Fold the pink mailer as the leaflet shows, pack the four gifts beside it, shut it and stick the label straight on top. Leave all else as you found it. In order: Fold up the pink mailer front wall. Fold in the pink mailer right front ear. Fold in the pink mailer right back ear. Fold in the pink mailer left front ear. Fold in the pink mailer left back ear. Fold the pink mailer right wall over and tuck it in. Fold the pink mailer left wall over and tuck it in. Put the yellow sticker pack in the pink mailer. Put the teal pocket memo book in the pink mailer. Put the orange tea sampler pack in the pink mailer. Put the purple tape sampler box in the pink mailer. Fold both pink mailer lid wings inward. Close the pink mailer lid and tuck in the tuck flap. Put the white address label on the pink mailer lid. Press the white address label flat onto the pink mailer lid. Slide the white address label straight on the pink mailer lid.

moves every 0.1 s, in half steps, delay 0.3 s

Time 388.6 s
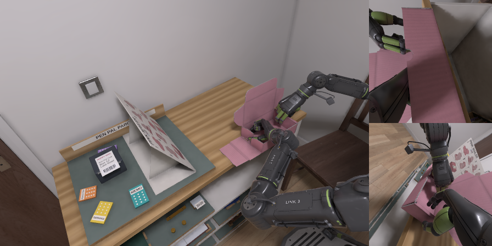C541 R596681451484596521412496452040t515519624i524574626m507574626r490540566l478539560e694654441 L558689438430559541455508411040t515481625i524426625m507426625r490460566l479461559e538672335

R460486476494518489500 L500472486e486484498
R445504470492518489500 L497460480
R438514467493512493500 L496454476
R455542475 L493442467499502496500
R479568485500502500500 L487432458500504490500
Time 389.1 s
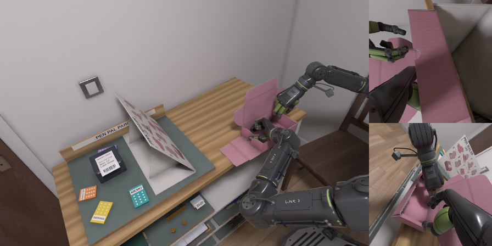C541 R591671448491598519408499460040t515519624i524574626m507574626r490540566l478539560e687648444 L558685436430559541455508411040t515481625i524426625m507426625r490460566l479461559e537671335

R497576494 L474438453500512476500
R502570498 L464450451500518464500
R502552500 L456462452501522455500
R500534498 L454474455500526451500
R502518500 L457480460501524453500
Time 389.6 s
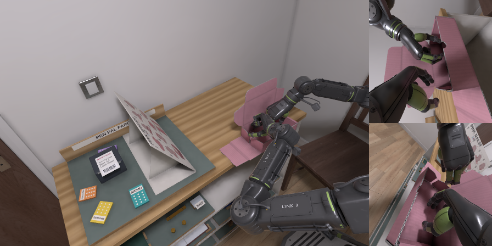C541 R583686444494598516407500464040t515519624i524574626m507574626r490540566l478539560e679654441 L554670426441567545450514414040t515481625i524426625m507426625r490460566l479461559e528663328

L462484468501520457500
Ri501504501 L463486473500516462500
L465492473500516464500e501482457
Ri501505501 L469500469504518465500e512516462
Ri501506501 L470508466508520464500e520540471
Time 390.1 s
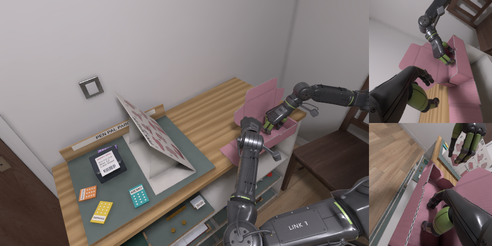C541 R582691443492598516407498464038t515519624i523571625m507574626r490540566l478539560e680657439 L544665415483583554444536426040t515481625i524426625m507426625r490460566l479461559e519645302

L469522460512522464500e529560477
Ri501506501 L468546451518524463500e542580481
Ri501506502 L467574447521520466500
Ri501507502 L472596452518514475500
L484582466512508486500
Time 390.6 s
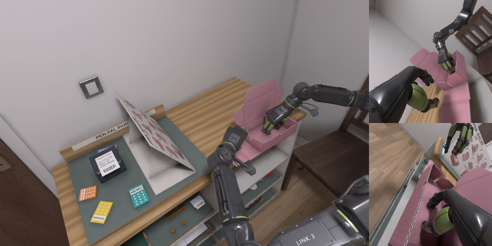C541 R582691443492598516407498464039t515519624i523572625m507574626r490540566l478539560e680658439 L536668406521578559447560439040t515481625i524426625m507426625r490460566l479461559e523650293

Ri501508502 L498540486
Ri501509501 L504508499500502500500
hold
Ri501509501
Ri501509501
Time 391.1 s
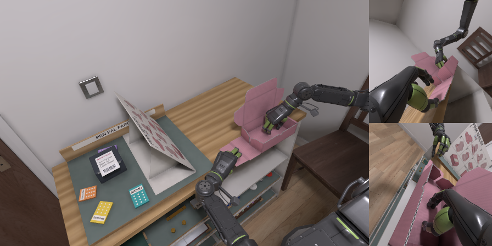C541 R582691443492598516407498464039t515519624i524572625m507574626r490540566l478539560e680657439 L530684397538566566454575452040t515481625i524426625m507426625r490460566l479461559e533667291

L502502502
Ri501510502 L505522507
L510540513500502500500
L512544512e509518517
Ri502511501 L514538510
L519524515
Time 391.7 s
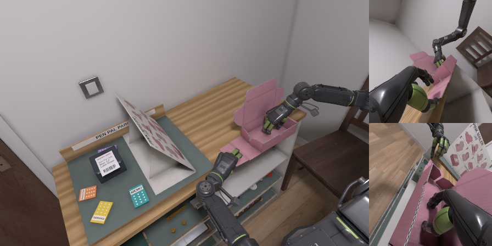C541 R582691443492598516407498464039t515519624i523573625m507574626r490540566l478539560e680657439 L531688398538566565453574452040t515481625i524426625m507426625r490460566l479461559e533668292

L526510520
L526498520
Ri501511501 L521490515
Ri501512501 L511476508498504498500
L505460505495506497500
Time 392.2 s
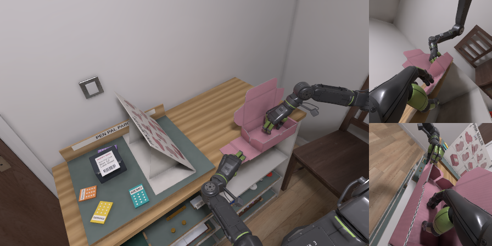C541 R582691444492598516407498464039t515519624i524573625m507574626r490540566l478539560e680657439 L536695402538566565453574452040t515481625i524426625m507426625r490460566l479461559e536672295

R502516500 L505442505
L511432508500500498500e479472493
L523428515500498500500
L532426521498496502500t499500499
Ri501512501 L541432526496496503500
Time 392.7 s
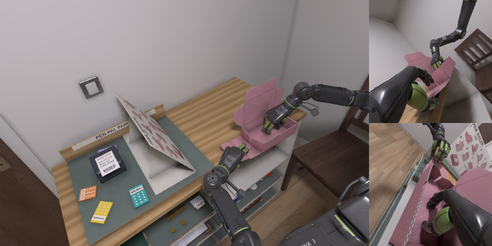C541 R582691444492598516407498464039t515519624i524573625m507574626r490540566l478539560e680657439 L539685404541567562453574452040t516481625i524426625m507426625r490460566l479461559e534670296

Ri501513501 L548440531496496503500t499498499
L554450536497494505500t499497500
L559460537495494505500t500496500e478470526
L561470539493494505500
L552482534495494505500t500496500
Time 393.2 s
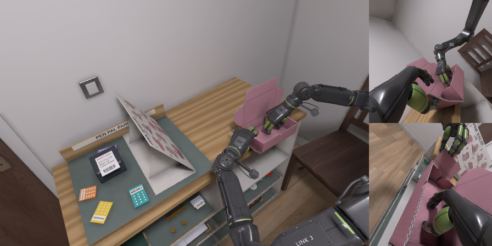C541 R582691444492598516407498464039t515519624i524573625m507574626r490540566l478539560e680657439 L550667410537569562453572448042t515483624i524426625m507426625r490460566l479461559e528663297

L509494507500498500500
L462504476503504495500
L439516461505506495500t501498500
L439524461506506497500t501499500
Ri502513502 L444534465504506497500
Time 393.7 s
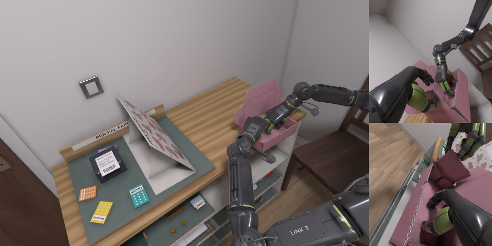C541 R582691444492598516407498464040t515519624i524574625m507574626r490540566l478539560e680657439 L559662416533572561453568444039t514479624i524426625m507426625r490460566l479461559e524657303

L446540468504506497500t501500500e511512482
L437528472t500501500
L427510475500500500500t500502500
L428504479497490509500
Ri501514500 L436510482495484517500
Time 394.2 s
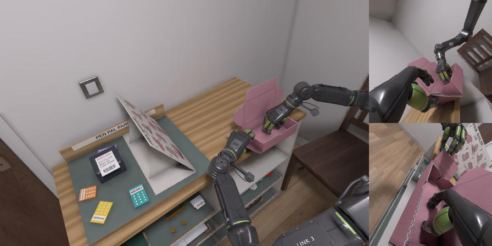C541 R582691444492598516407498464039t515519624i524574626m507574626r490540566l478539560e680657439 L544669407538569562452572450038t515479624i524426625m507426625r490460566l479461559e528661295

L450528494496488513500
L467542507e502510514
L486548514
L502542514
L505524507
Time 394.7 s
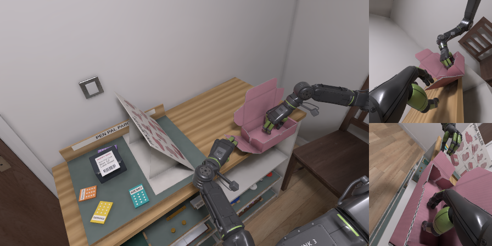C541 R582691444492598516407498464040t515519624i524574625m507574626r490540566l478539560e680657439 L525675403528572563451567445040t515481624i524426625m507426625r490460566l479461559e527659293

L502508502
hold
hold
L517504516498502500500
L533508529498504498500
L544500533
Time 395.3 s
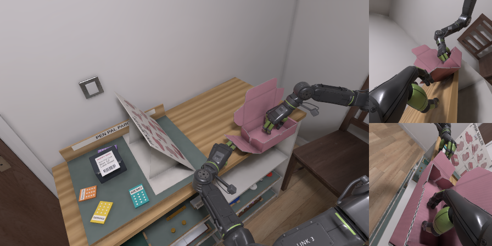C541 R582691444492598516407498464040t515519624i524574625m507574626r490540566l478539560e680657439 L525683405528572563451567444040t515481624i524426625m507426625r490460566l479461559e529663296

L548490533500504500500
Ri501514501 L548484531500506500500
L546480531500508500500e494498525
L541478528502510498500m499500500
L536476525502510498500
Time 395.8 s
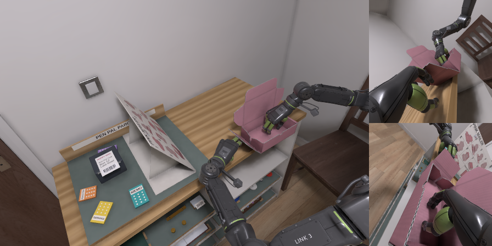C541 R582691444492598516407498464040t515519624i524574625m507574626r490540566l478539560e680657439 L532683410530573562450567445040t515481624i524426625m507426625r490460566l479461559e530665300

L532478523504506497500
L529482520504504497500
L527490518503504495500
L525494516503506495500m501500500
L523498517500506500500
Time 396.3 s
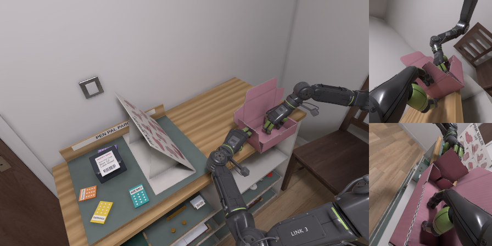C541 R582691444492598516407498464040t515519624i524574625m507574626r490540566l478539560e680657439 L544677418536571560447568450039t515481624i523427625m506426625r490460566l479461559e529666307

L523498517496504503500
L525504516495506507500i501494501
L527510518491508509500
L527516518486510514500i502490502
Ri502511501 L525522516483510521500i502490502e485474531
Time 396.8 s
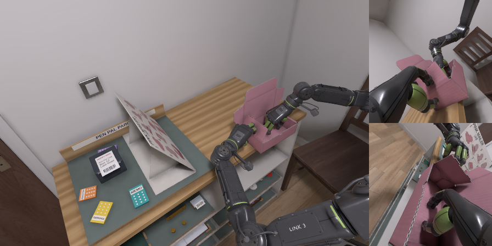C541 R582691444492598516407498464040t515519624i524575625m507574626r490540566l478539560e680657439 L551675422539570559446570453037t515481624i523432624m507426625r490460566l479461559e530667312

L523524515484508525500
Ri501505501 L518524513482506529500
Ri501503501 L516522512481506533500i499503499
Ri500501501 L511518508480504538500i499504499
Ri500500501 L507516505478500540500i499504499m499501500
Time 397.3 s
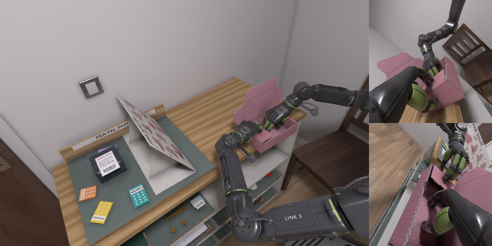C541 R582691443491598516407498464043t515519624i524581626m507574626r490540566l478539560e680657439 L556679426534581549434557451042t515481624i524422626m507426625r490460566l479461559e527663320

Ri500499500 L505514503479498536500t500495500i500502500m500502500
Ri500498500 L502508502489500522500t501492499i500503500m500503499r500500498l500500498
Ri500497500 Lt500501500i500502500m500501500r500500501l500500501
Ri500496500 Lm500499500r500500501l500500501
Ri500495500 L500500500500500500500
